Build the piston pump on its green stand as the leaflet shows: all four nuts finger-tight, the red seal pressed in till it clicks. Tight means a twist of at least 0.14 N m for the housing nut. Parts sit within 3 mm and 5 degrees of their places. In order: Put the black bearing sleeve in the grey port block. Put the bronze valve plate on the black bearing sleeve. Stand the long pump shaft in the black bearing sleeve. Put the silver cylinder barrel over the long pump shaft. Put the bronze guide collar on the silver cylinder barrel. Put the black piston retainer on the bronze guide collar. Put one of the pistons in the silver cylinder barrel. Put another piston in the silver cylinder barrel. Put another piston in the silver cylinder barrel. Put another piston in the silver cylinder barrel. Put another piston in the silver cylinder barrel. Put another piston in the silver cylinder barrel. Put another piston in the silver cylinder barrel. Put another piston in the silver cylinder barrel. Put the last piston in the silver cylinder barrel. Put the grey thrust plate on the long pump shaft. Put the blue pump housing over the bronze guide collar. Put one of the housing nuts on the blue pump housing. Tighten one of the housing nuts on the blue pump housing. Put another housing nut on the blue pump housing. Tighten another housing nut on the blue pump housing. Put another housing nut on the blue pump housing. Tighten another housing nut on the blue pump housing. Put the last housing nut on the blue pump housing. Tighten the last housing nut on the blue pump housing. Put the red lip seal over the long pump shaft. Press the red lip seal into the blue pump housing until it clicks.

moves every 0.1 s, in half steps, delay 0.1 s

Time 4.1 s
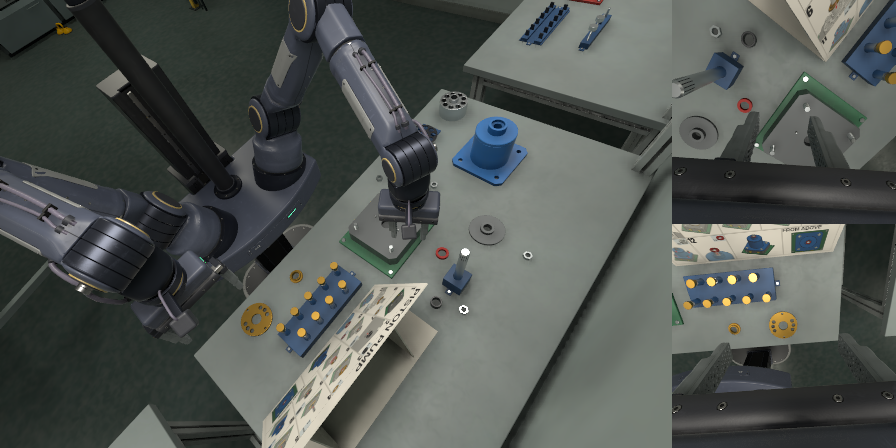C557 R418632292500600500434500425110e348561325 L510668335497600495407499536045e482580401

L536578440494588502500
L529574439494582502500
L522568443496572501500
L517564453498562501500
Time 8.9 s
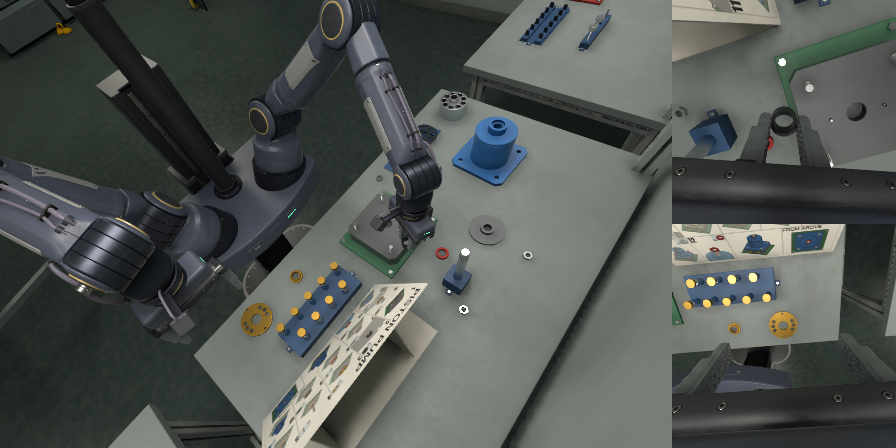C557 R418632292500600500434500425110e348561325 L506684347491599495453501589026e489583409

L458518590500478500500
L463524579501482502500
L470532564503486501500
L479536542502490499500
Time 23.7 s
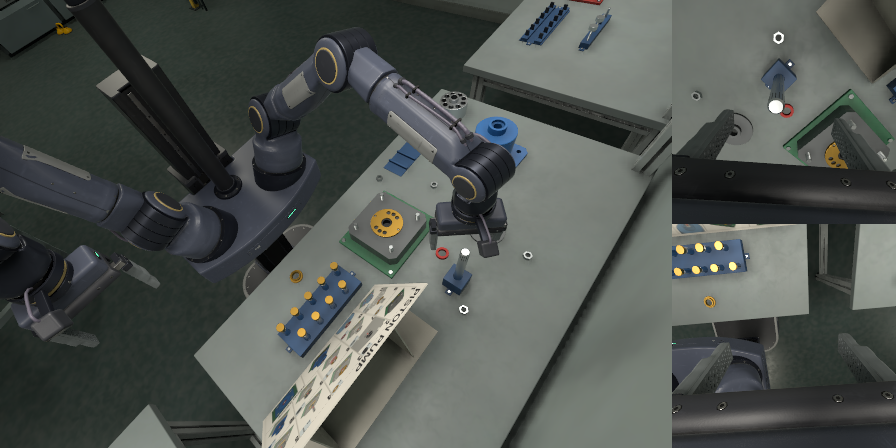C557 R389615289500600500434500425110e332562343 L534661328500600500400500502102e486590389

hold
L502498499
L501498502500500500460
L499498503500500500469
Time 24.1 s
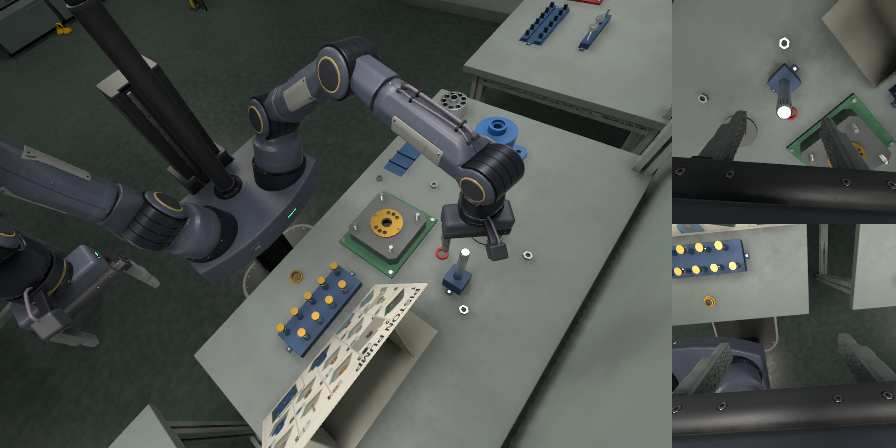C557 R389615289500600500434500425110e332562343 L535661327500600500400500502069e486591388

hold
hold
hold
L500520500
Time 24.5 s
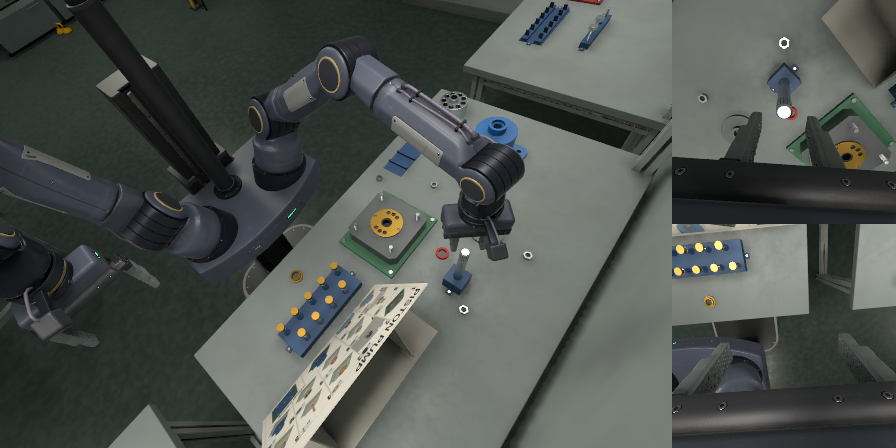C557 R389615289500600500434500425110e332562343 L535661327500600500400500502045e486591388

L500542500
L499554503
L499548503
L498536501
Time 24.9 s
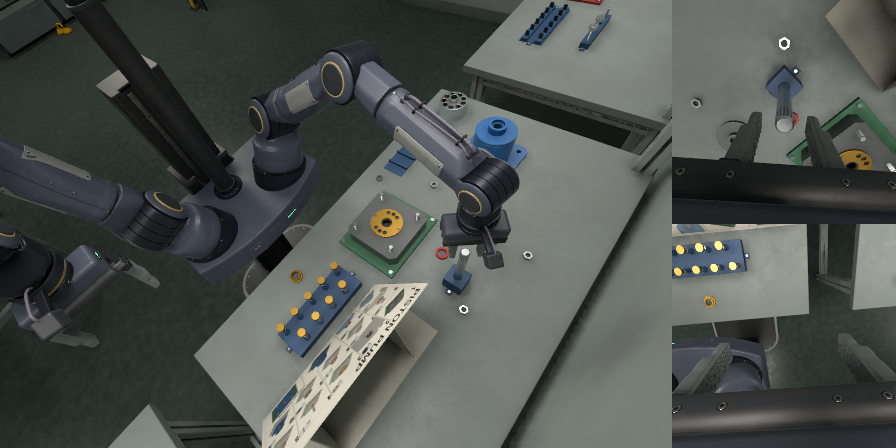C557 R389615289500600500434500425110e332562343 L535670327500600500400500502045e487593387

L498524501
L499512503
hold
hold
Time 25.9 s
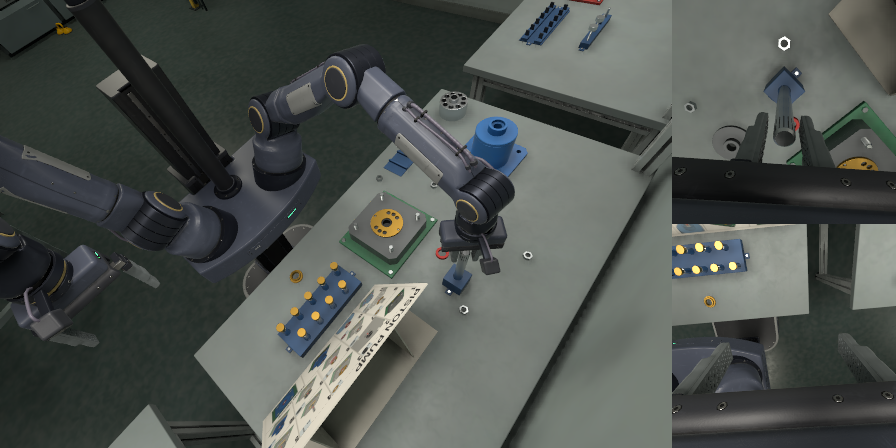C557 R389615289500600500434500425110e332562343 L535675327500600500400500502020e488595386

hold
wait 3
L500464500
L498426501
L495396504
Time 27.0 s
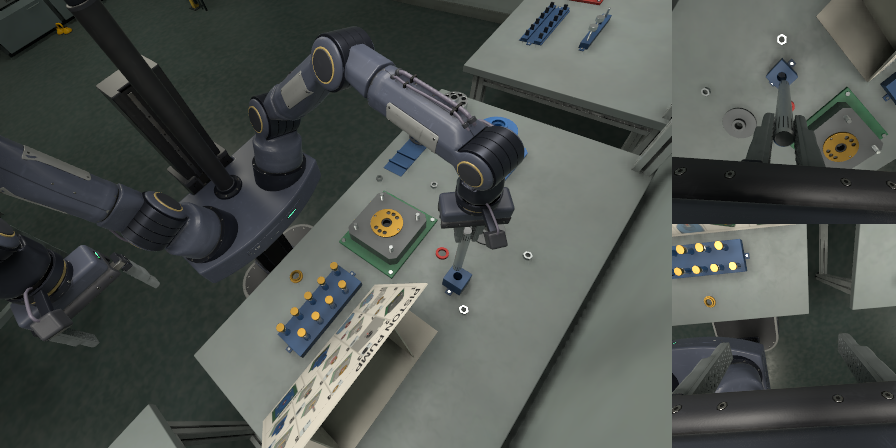C557 R389615289500600500434500425110e332562343 L532653330500600500400500502019e483586392

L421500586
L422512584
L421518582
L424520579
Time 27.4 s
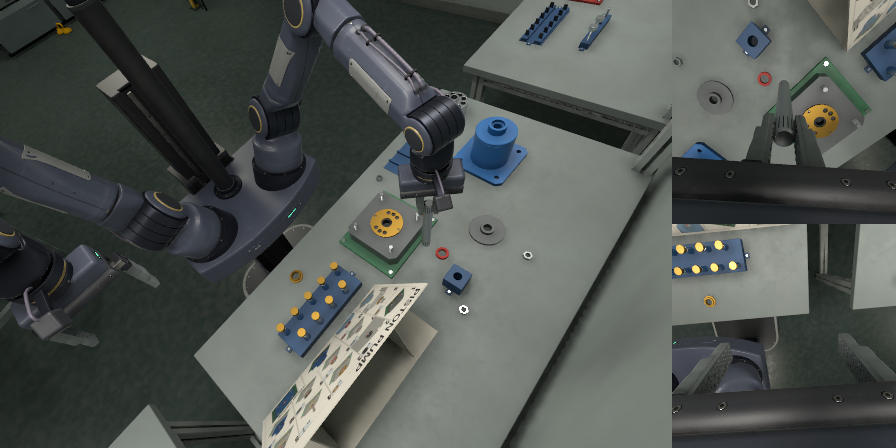C557 R389615289500600500434500425110e332562343 L516652347501600500400501502019e474570410

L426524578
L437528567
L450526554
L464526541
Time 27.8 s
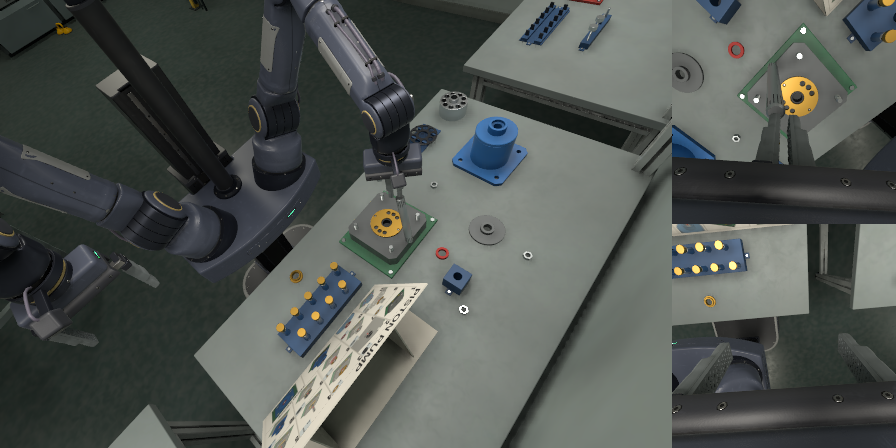C557 R389615290500600500434500425110e332562343 L501656363501600499400501502007e465564424

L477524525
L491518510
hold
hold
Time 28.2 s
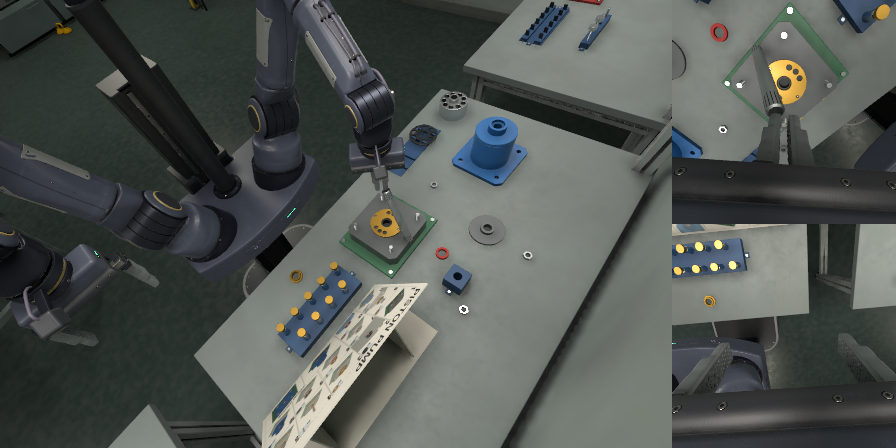C557 R388615290500600500434500425110e332562343 L495658369501600500400501502007e462562430

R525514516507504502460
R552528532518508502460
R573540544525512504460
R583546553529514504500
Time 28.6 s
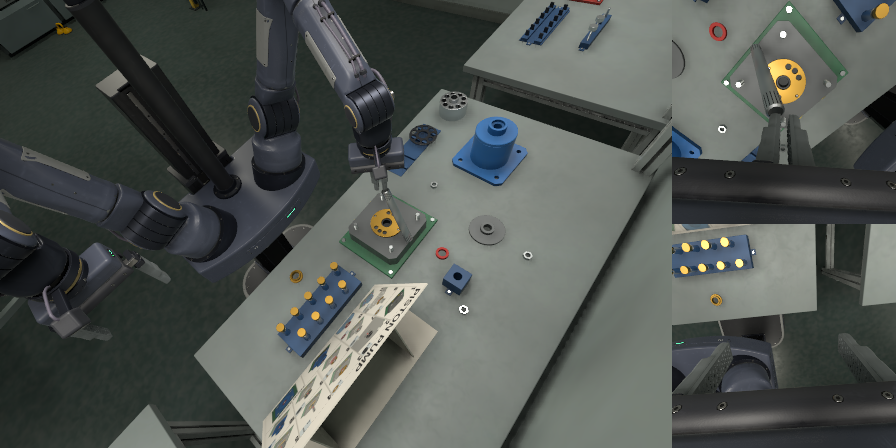C557 R395619294499600508431505428107e337561337 L495658369501600500400501502007e462562430

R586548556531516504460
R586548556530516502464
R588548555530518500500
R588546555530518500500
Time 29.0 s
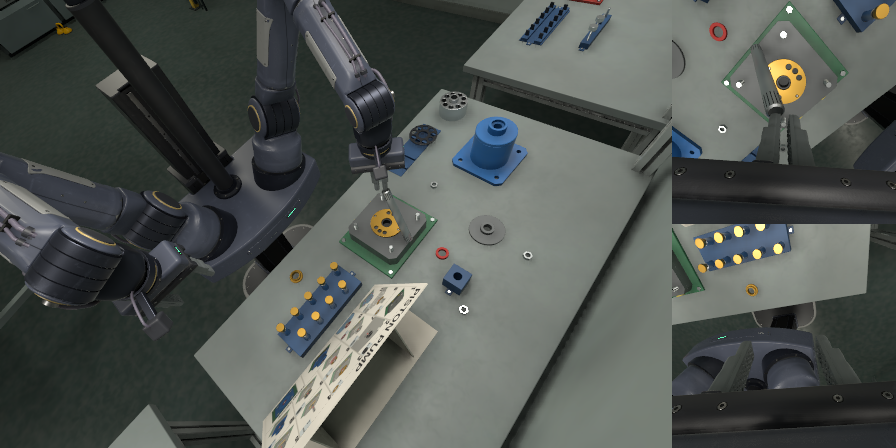C557 R412629305498596528424516437057e346561327 L495658369501600500400501502007e462562430

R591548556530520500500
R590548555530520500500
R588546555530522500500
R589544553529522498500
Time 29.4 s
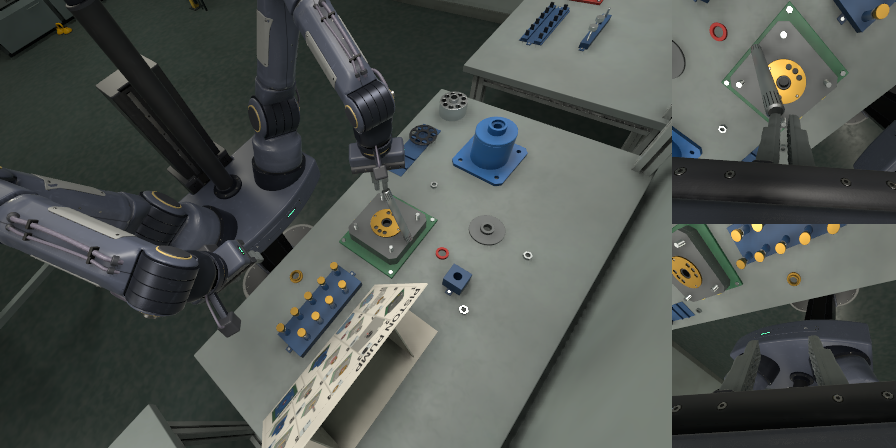C557 R430639317502588548416527454050e360564315 L495658369501600500400501502007e461562430

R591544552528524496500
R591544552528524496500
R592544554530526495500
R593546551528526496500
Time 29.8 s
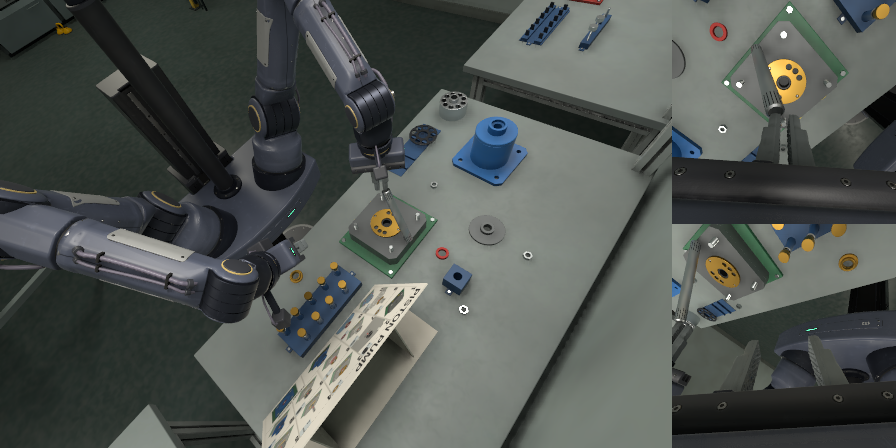C557 R449649328511575565410535475050e375570306 L495658369501600500400501502007e461562430

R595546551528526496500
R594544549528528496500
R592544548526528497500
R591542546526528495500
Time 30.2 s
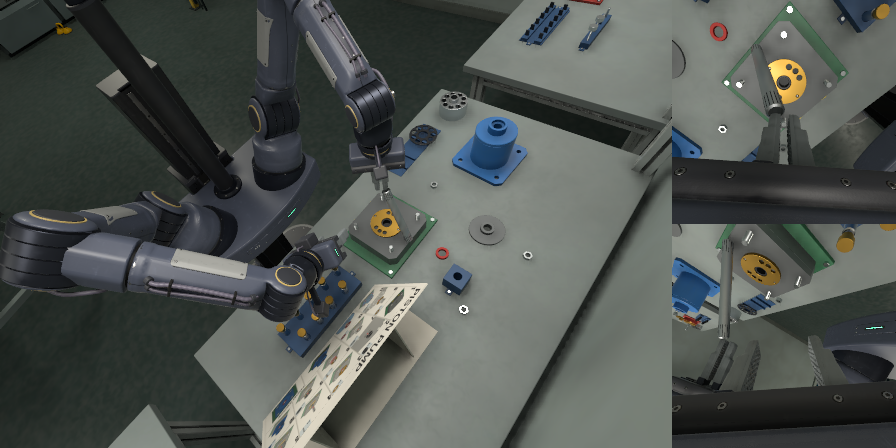C557 R472660341528558577408539504050e393583297 L495658369501600500400501502007e461562430

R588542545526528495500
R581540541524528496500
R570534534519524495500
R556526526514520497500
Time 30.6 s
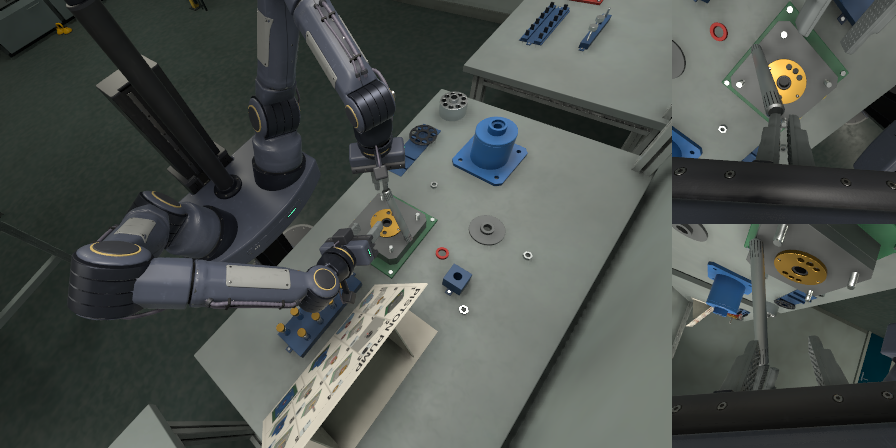C557 R488668350542544579411538526050e403594293 L495658369501600500400501502007e461562430

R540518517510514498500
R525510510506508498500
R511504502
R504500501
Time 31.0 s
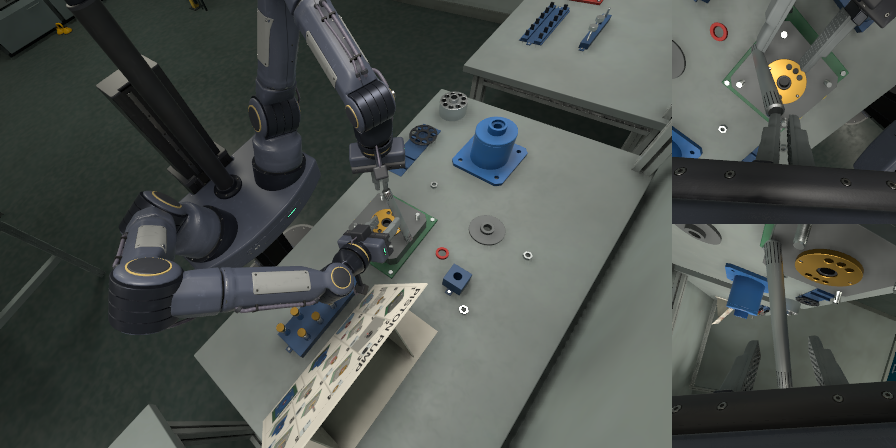C557 R497672355550537578414536538050e408602291 L495658369501600500400501502007e461562430

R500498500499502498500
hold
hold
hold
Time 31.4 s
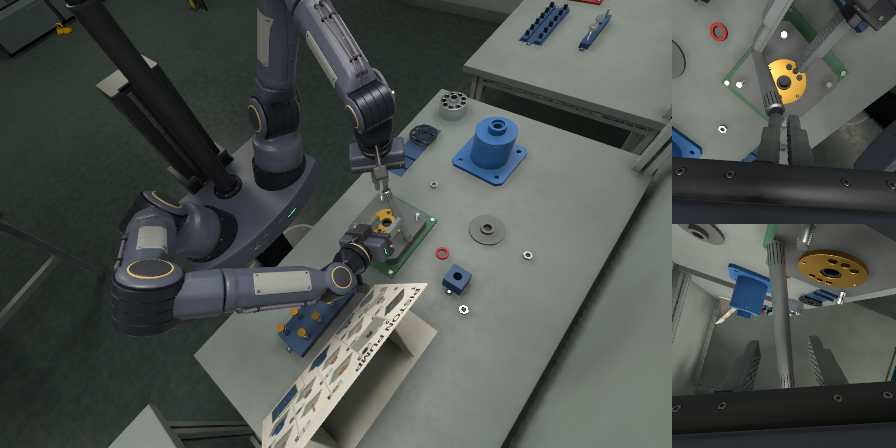C557 R497672355551537578415536539050e408603290 L495658369501600500400501502007e461562430

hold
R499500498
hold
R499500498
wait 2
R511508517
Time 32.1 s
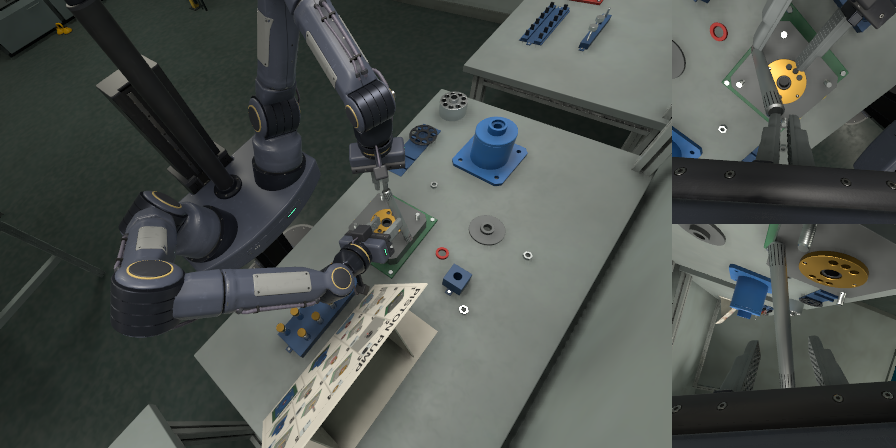C557 R497672354551537577415537539050e408603290 L495658369501600500400501502007e461562430

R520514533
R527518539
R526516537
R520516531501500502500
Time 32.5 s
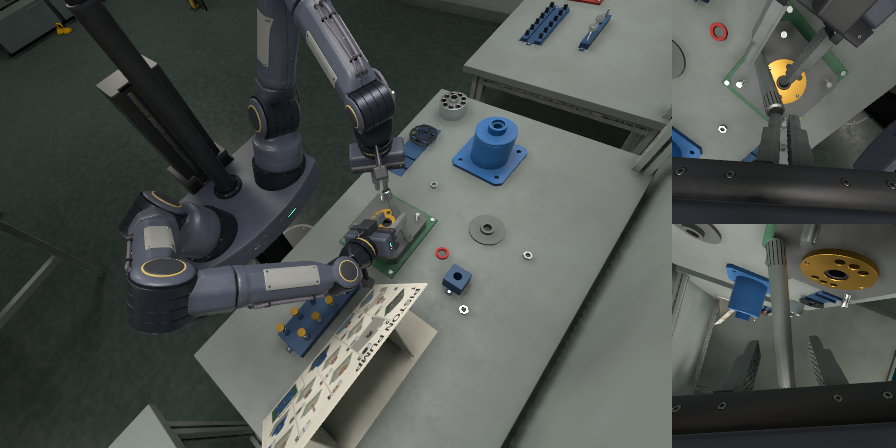C557 R502676361551537578415536539050e415607293 L495658369501600500400501502007e461562430

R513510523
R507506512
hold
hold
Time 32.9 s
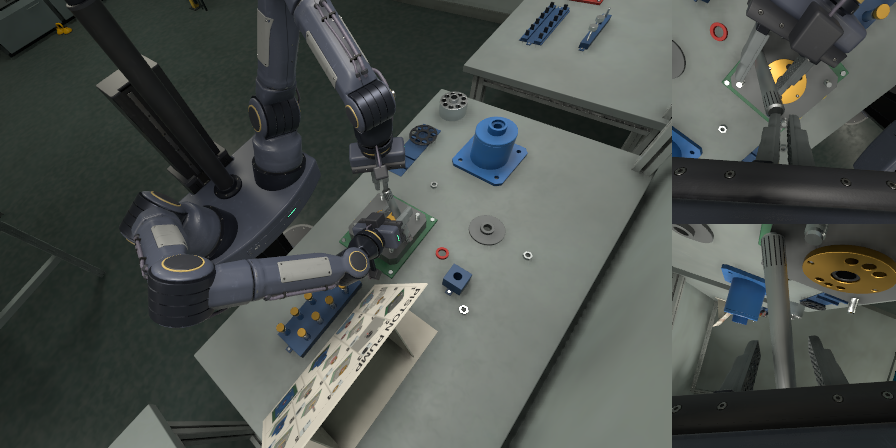C557 R504678365551537578415536539050e417609294 L495658369501600500400501502007e461562430

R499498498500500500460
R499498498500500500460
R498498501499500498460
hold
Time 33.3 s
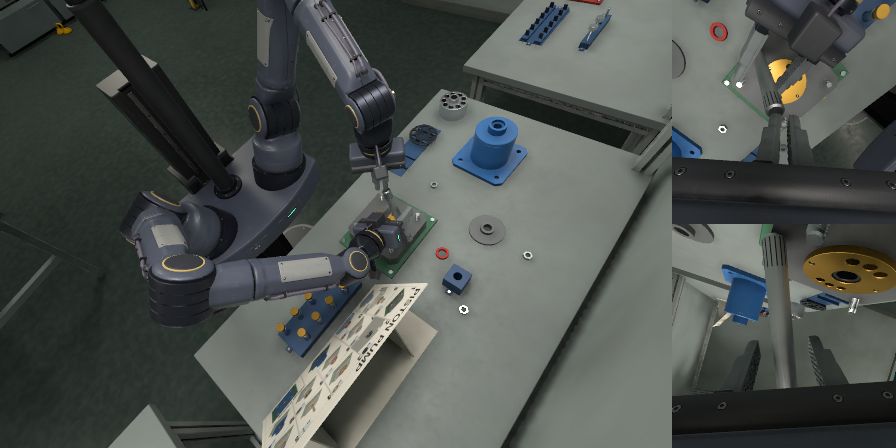C557 R505678365551537578415536539042e417609294 L495658369501600500400501502007e461562430

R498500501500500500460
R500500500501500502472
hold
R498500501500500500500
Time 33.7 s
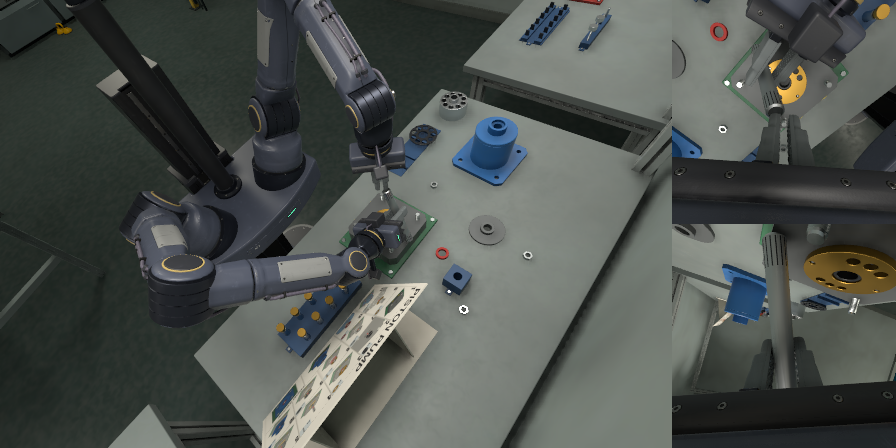C557 R505678365551537578415536539019e417609294 L495658369501600500400501502007e461562430

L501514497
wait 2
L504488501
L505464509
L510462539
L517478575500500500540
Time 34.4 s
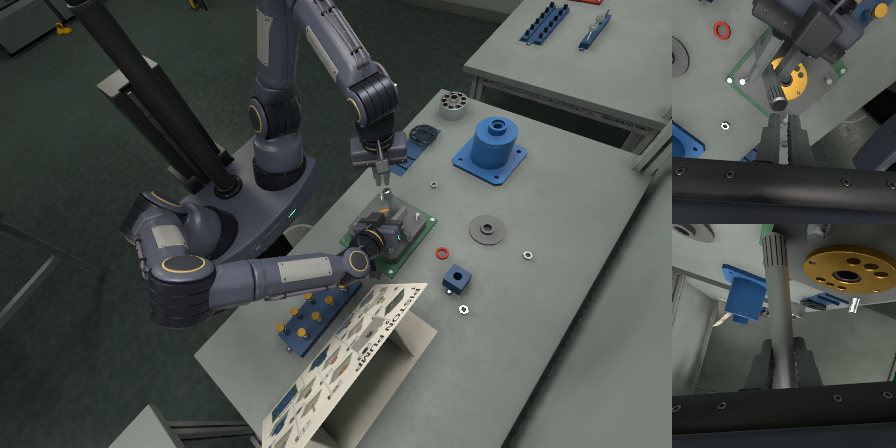C557 R505677365551537578415536539019e417609294 L496654371500600500400500502008e461562431

L524496596500500500540
L525504597500500500540
R498494501 L521506586500500500540
R498488501 L517504570500500500540
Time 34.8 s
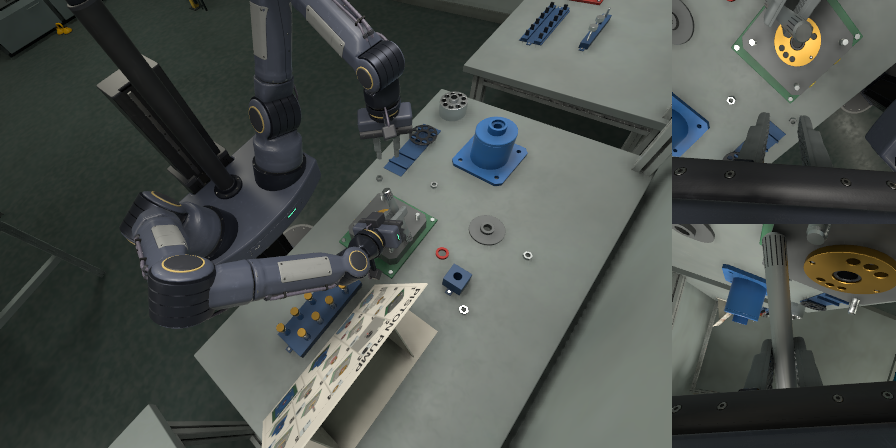C557 R505678365551537578415536539019e417609294 L501653390500600500400500502036e454561442

R497480503503500503500 L511502549500500500540
R492474507506500504500 L505502532502500499540
R489476510509500507500 L499502515502500499540
R485480512515500512500 L498500505500500500534
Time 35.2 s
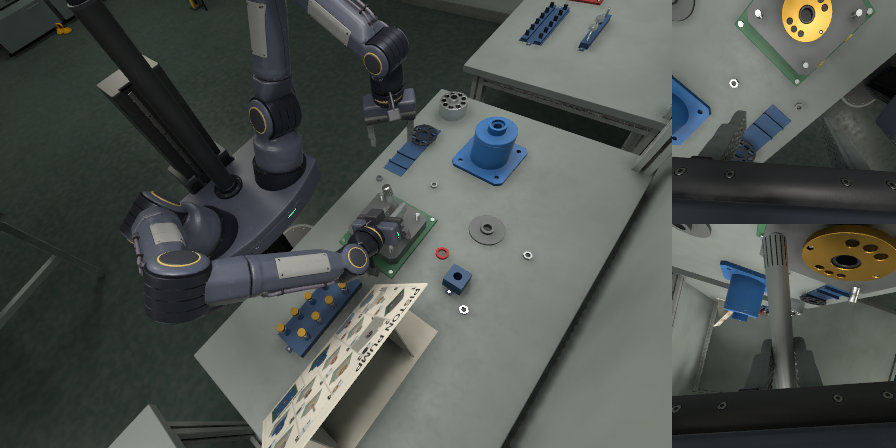C557 R504674366550537578414532540019e416606295 L504654400500600500400500502083e450561447

R482486515518500515500
R481490518519500517500
R480492520519500518500 L497498499
R481494518519500517500
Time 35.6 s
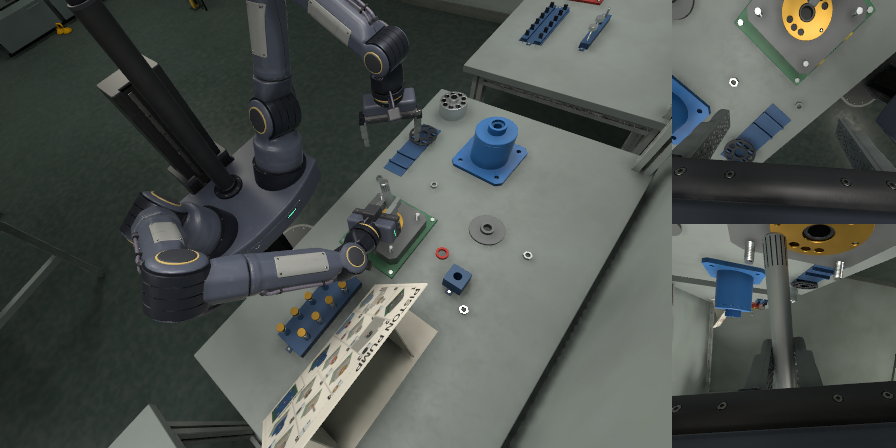C557 R500672370545531583411514543019e416606296 L504654400500600500400500502110e450561447

R482498515516500515500
R485502512513500512500
R490502508509500507500
R493502505505500502500
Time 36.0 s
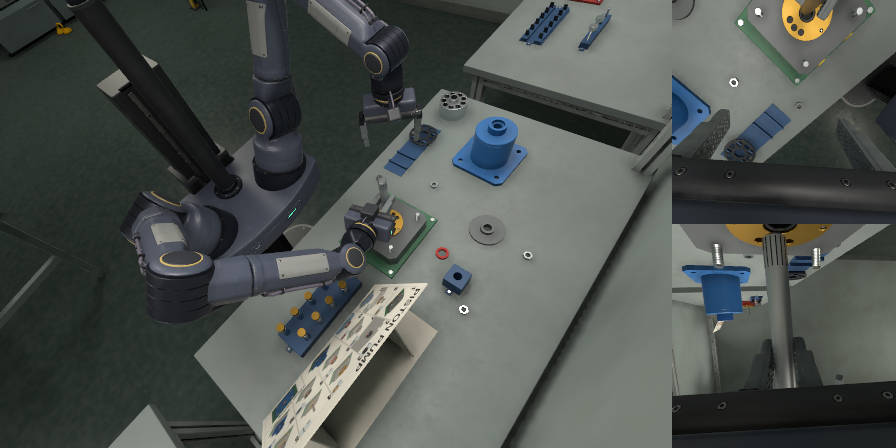C557 R498672372543528586410502544019e417607295 L504654400500600500400500502110e450561447

R496500501503500501500
hold
hold
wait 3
R496496501 L496498499
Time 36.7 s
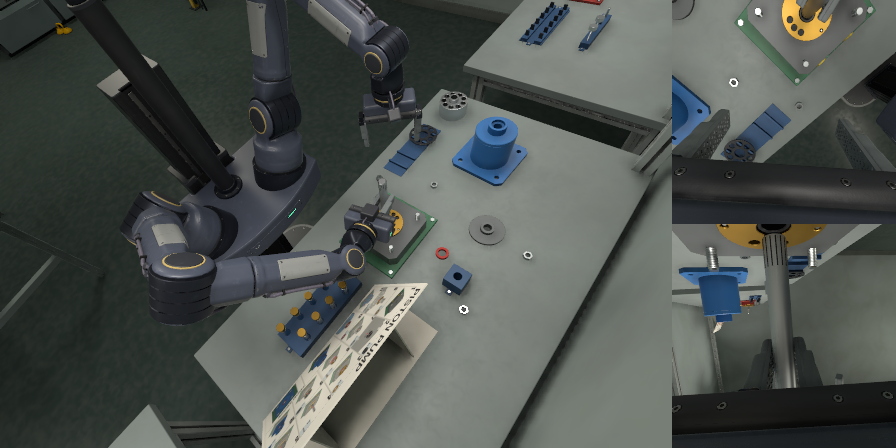C557 R497673373542527587410500544019e417608295 L504654400500600500400500502110e450561447

hold
R496496499
hold
hold
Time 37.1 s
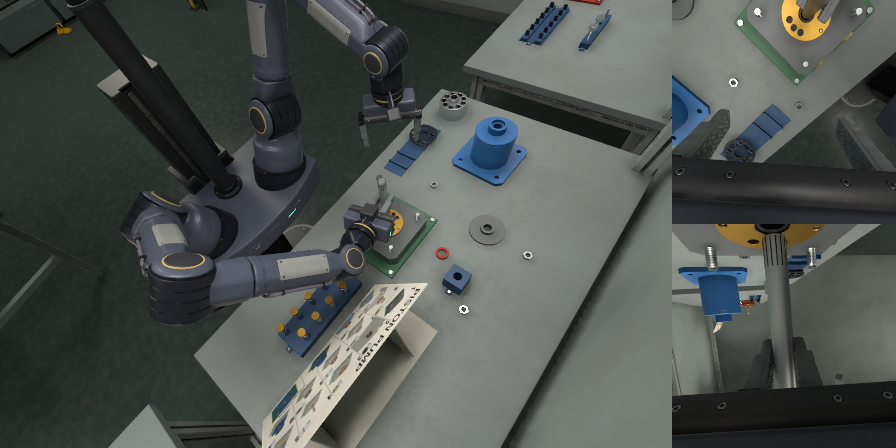C557 R497672373542527587410500544019e417608295 L503654400500600500400500502110e450561447

R497508499
R497518499
R497522499
R496520499
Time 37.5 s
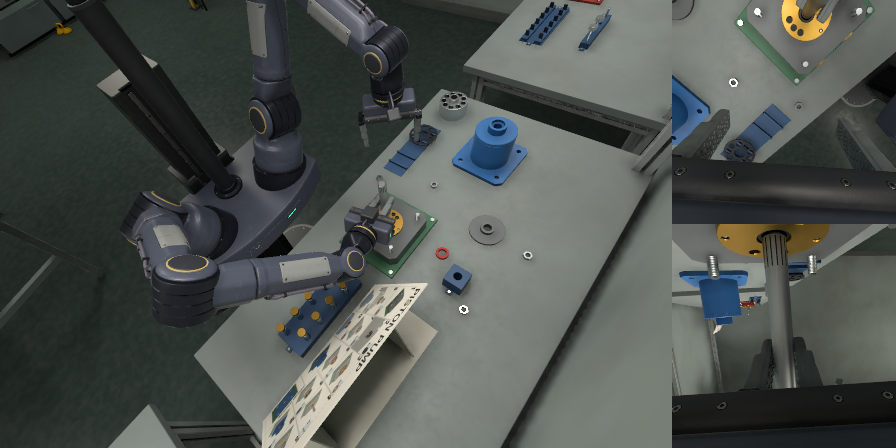C557 R497675373542527587410500544019e418609295 L503654400500600500400500502110e450561447

R496520499
R498516501
R497506499
R496500499
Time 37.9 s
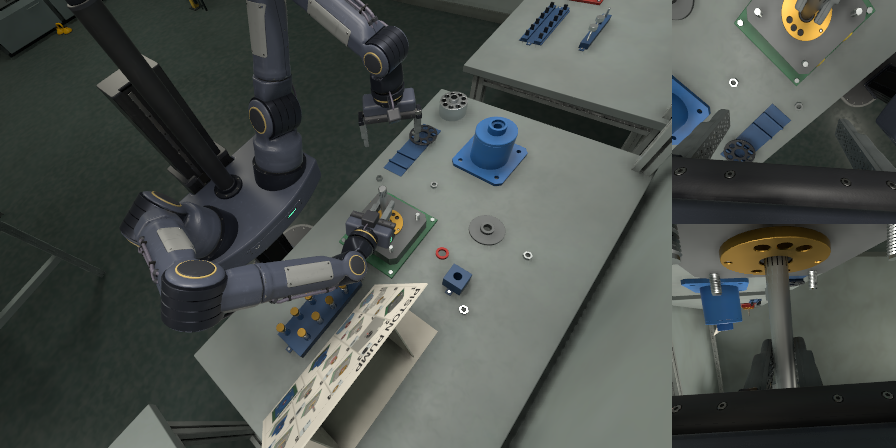C557 R497679373542526587410500544019e419613294 L503654400500600500400500502110e450561447

hold
hold
R498502501500500500531
hold
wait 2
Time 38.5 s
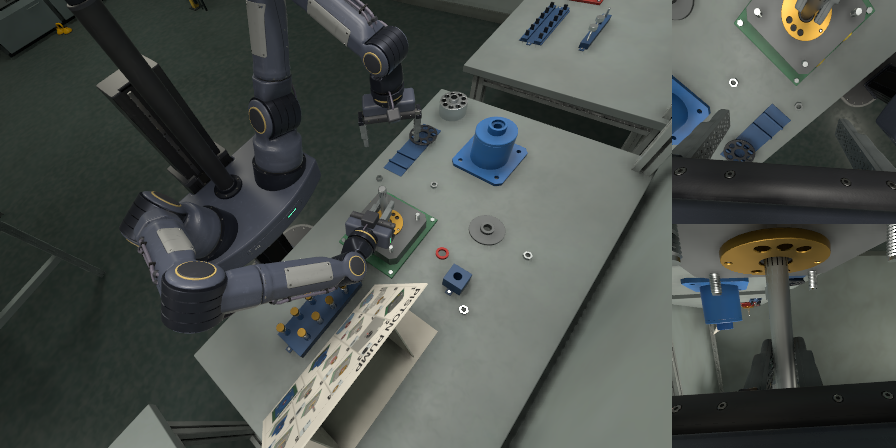C557 R497679373543526587410500544019e419614294 L503654400500600500400500502110e450561447

hold
hold
hold
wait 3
R485490476 L517512528506500500500
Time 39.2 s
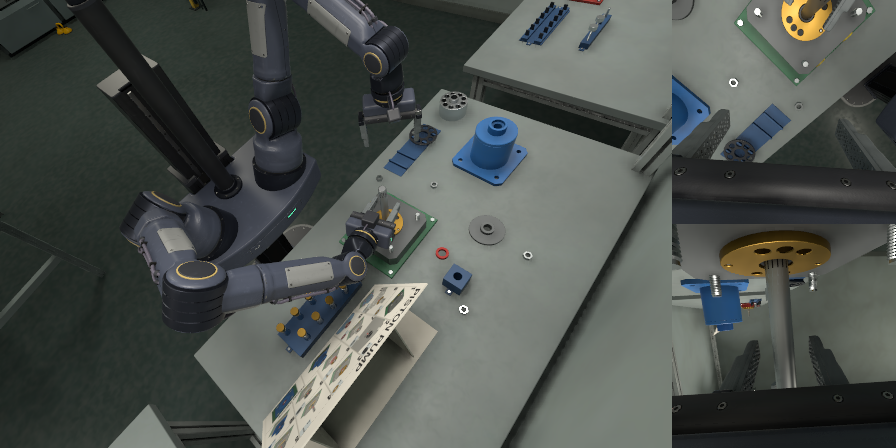C557 R497680373542526587410500544050e419614294 L503654400500600500400500502110e450561447

R472482451 L538526557510500498500
R465480438498500501500 L551534575515500499500
R461478440496496501500 L556536584516500498500
R452472443493490505500 L560538589516500498500
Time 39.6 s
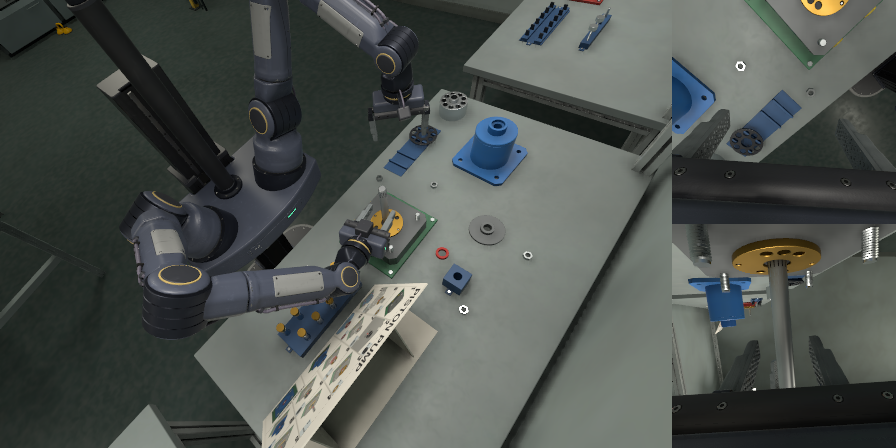C557 R492676362542527586410500544050e411607290 L512660412500600508400500502110e456562443

R439466443488484507500 L559538591516500498500
R420456444477476508500 L559538593519500500500
R406450445472468510500 L561538591518498498500
R399446443467464510500 L562540590518500498500
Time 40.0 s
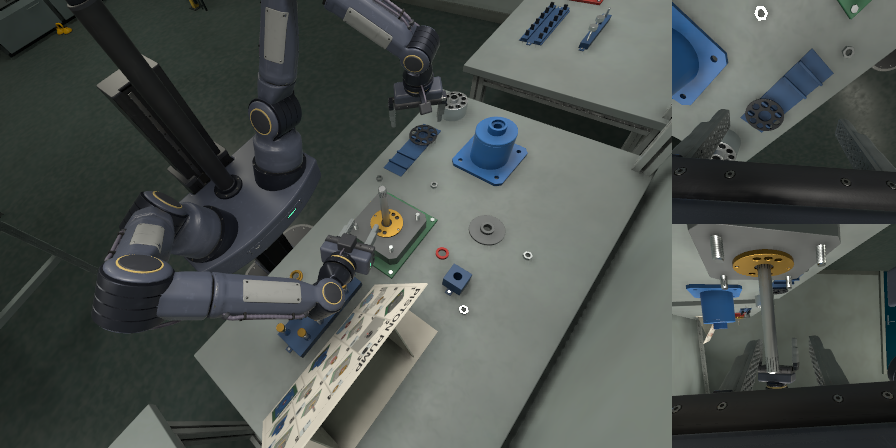C557 R480670351532537587406500534050e404596292 L523667429500598519400499502110e463564439

R399446443465464509500 L561538591518500498500
R398444441464464507500 L561538593518500498500
R398444441465462504500 L561538591516500498500
R397444438464462500500 L562538590516500498500
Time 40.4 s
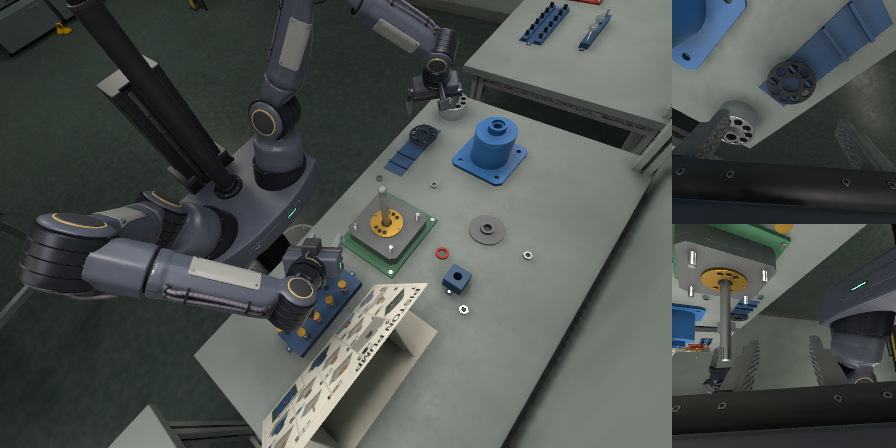C557 R459659339508559580400500510050e391579300 L537676449500595531400499502110e476570435

R401446438463462498500 L562536588518500498500
R404446439465464498500 L559536585518500498500
R403444437466464495500 L555534582516500498500
R402444435466462493500 L549528571514502497500
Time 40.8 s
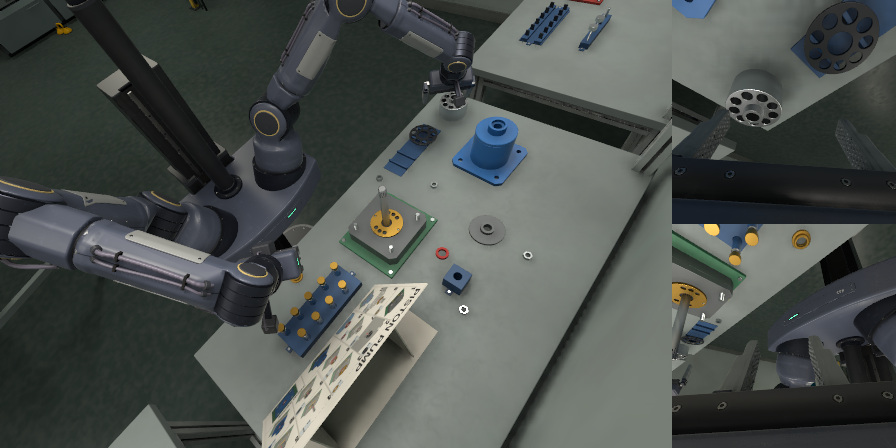C557 R438647325490578562401501483050e376568309 L550685468500590543400499502110e490582434

R401442434465462491500 L541524560511502496500
R404442435466464489500 L527516539508500497500
R407442436469464486500 L515508522506500498500
R406440434469462484500 L508502510
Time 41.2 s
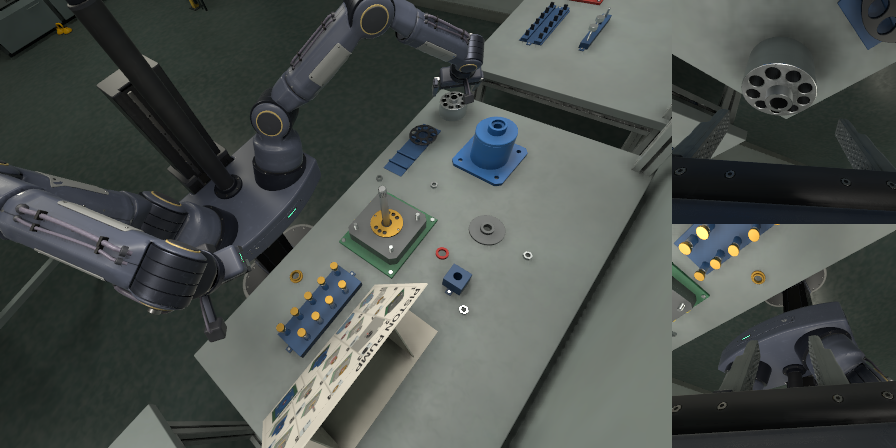C557 R419635311484592537409500459050e358562319 L559690482501586550400500502110e498592436

R411442437470464483500
R417444441472466482500
R428450447477470483500 L497498499
R441460455482476485500
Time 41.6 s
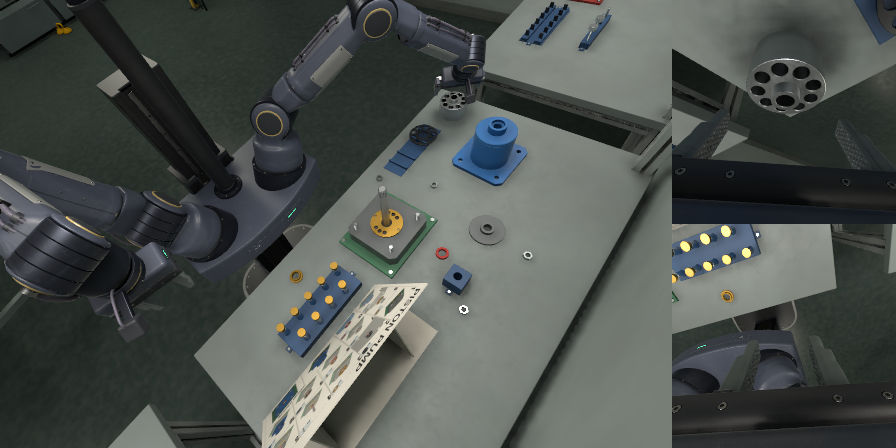C557 R398622296492599510424500435050e337561335 L560691483501586551400500502110e499593436

R454468466485480488500
R466478476490486491500
R476484485494492494500
R487492494497496497500
